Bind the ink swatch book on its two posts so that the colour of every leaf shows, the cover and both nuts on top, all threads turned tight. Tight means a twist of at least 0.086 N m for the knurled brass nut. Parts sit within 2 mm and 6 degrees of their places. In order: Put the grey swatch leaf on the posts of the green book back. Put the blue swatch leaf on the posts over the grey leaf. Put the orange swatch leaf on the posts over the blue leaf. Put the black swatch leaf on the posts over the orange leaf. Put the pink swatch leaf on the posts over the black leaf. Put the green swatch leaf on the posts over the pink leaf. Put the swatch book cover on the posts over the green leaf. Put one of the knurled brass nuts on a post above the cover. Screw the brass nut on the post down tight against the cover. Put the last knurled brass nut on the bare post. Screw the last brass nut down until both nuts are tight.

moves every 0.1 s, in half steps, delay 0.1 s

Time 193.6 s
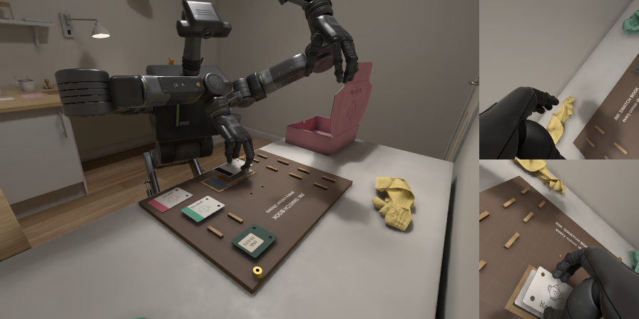C525 R503572412499600498574499432043t514517624i524574625m507576625r490542556l478542551e423520381 L555509412500600500453500588096t515512623i521394624m504394625r487393622l472396602e576499495

R500504503
R497506503
R497508503
R497508500
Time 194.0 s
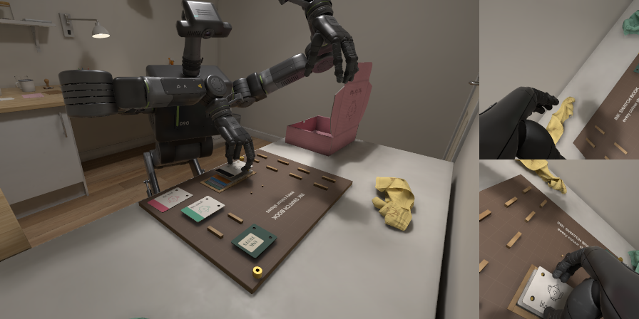C525 R504574413499600498573499432043t514517624i524574625m507576625r490542556l478542551e424521381 L555509412500600500453500588096t515512623i521394624m504394625r487393622l472396602e576499495

R497506500
R498504501
hold
hold
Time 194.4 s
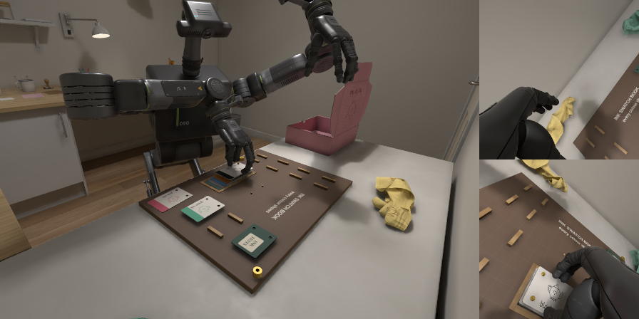C525 R504575413499600498573499432043t514517624i524574625m507576625r490542556l478542551e424522381 L555509412500600500453500588096t515512623i521394624m504394625r487393622l472396602e576499495

hold
R497498503
R496498501
R497500500
hold
R498500501
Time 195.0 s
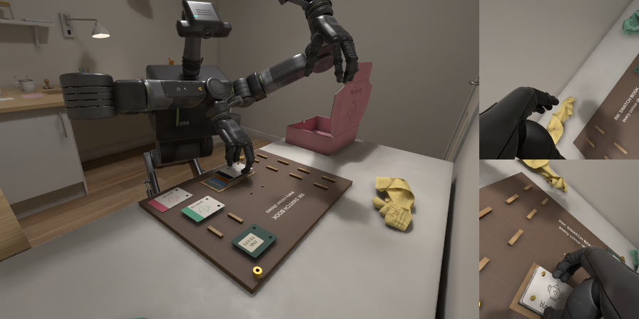C525 R504575413499600498573499432043t514517624i524574625m507576625r490542556l478542551e424522381 L555509412500600500453500588096t515512623i521394624m504394625r487393622l472396602e576499495

R498502501
R498504501
R498504501
hold
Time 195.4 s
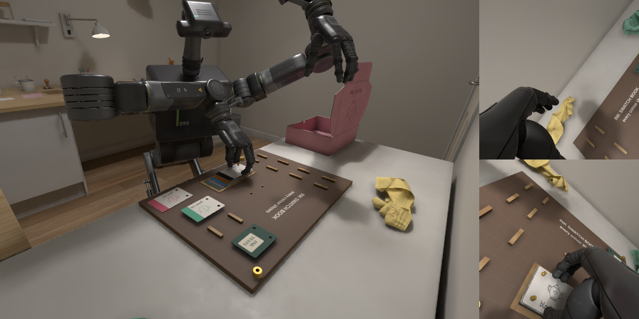C525 R504576413499600498573499432043t514517624i524574625m507576625r490542556l478542551e424523381 L555509412500600500453500588096t515512623i521394624m504394625r487393622l472396602e576499495

hold
hold
Rt502514498i499494499m499493498r500500501l501499501
Rt501507499i499499500m499497499r500500503l500500502
Rt501500500i500504500m500502500r500498508l501497505
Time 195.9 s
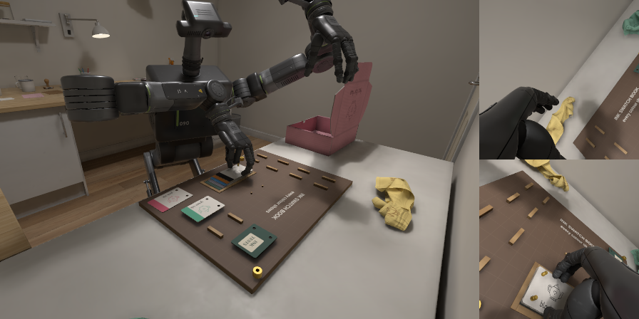C525 R504576413499600498573499432043t514517624i524574625m506577625r490542557l478542552e424523381 L555509412500600500453500588096t515512623i521394624m504394625r487393622l472396602e576499495

Rt501497500i500506500m500503500l500498504
R497496500t501496500i500506500m500503500r500499503l500499503
Ri500503500r500500502l500500502
Rr500500502
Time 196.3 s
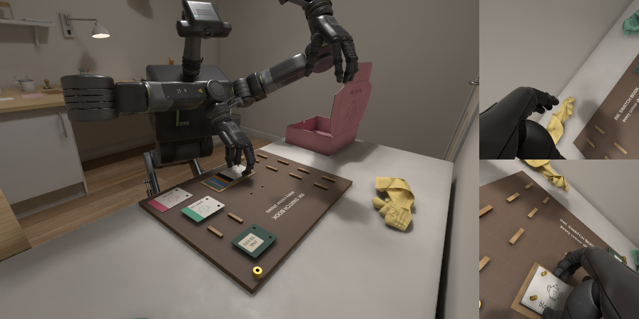C525 R504576412499600498573499432051t515514624i524580625m506580625r490541564l478540557e424523381 L555509412500600500453500588096t515512623i521394624m504394625r487393622l472396602e576499495

Rl500500502
Rr500500502
R498496501l500500502
R497488500l501500501
R493476498l501499501
R479466484
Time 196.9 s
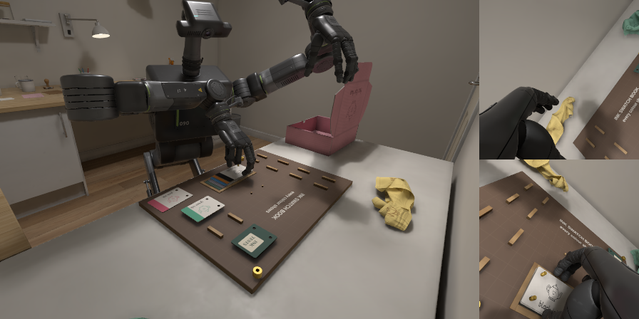C525 R504575412499600498573499432051t515513624i524580625m506580625r490540566l478540559e423522381 L555509412500600500453500588096t515512623i521394624m504394625r487393622l472396602e576499495

R455460465500498500500
R433464446502496499500e394494493
R421476436502494499500e374504497
R416488432502494499500
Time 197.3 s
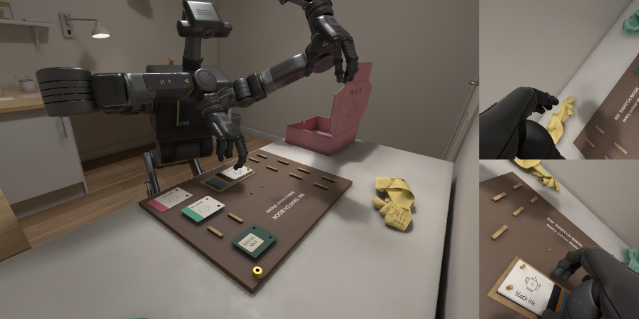C525 R493568404499600498575499434051t515513624i524580625m506580625r490540566l479539559e403520380 L555509412500600500453500588096t515512623i521394624m504394625r487393622l472396602e576499495

R416496432503494500500
R416504432501494502500
R418514431500494500500
R427522439500496500500e404530535
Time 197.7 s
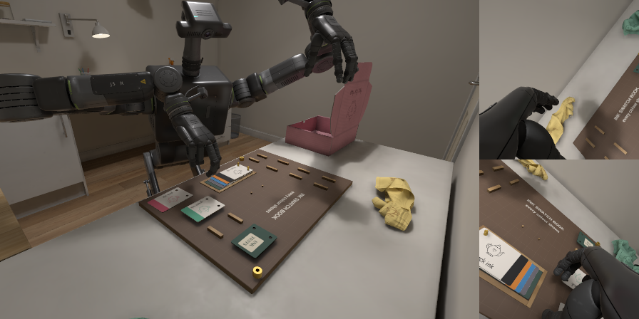C525 R476568389500600499578500437051t515513624i524580625m506580625r490540566l479539559e377528384 L555509412500600500453500588096t515512623i521394624m504394625r487393622l472396602e576499495

R440530451500496500500e428524533
R459532467
R479528484
R493516495500500500500
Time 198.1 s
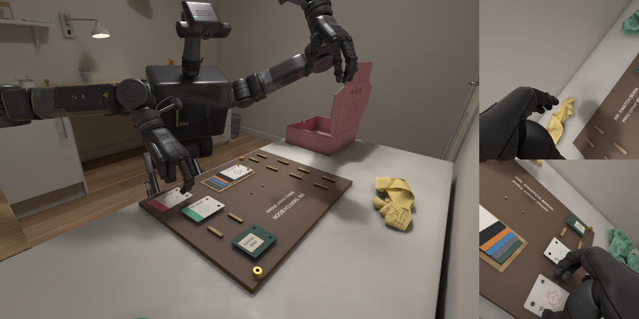C525 R464575379500600500579500439051t515513624i524580625m506580625r490540566l479539559e366532390 L555509412500600500453500588096t515512623i521394624m504394625r487393622l472396602e576499495

R498506501
hold
hold
hold
